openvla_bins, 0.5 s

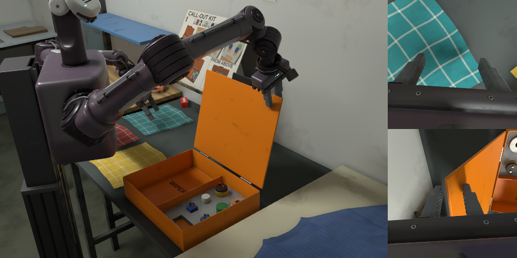R 238 -89 1280, 22 67 71, -74 59 -33, 32. L -178 -72 1911, 50 80 33, -15 45 -88, 85. Base. Camera 1646, -6 -89 -45

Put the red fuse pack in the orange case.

128 128 128 128 128 128 73 119 101 207 124 98 108 198 128 128 128
